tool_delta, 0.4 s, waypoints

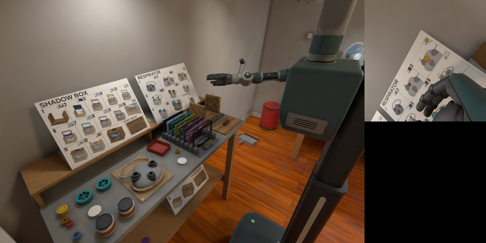R 155 300 1043, -89 -9 -46, -46 19 87, 12, tips 15 33 125, 24 60 125, 7 60 125, -10 40 66, -21 39 60. Base. Camera 1447, -2 50 87, 100 4 0

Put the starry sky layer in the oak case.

R502491572526459480501t500500500i500500500m500500499r500500499l500500500 B500500500
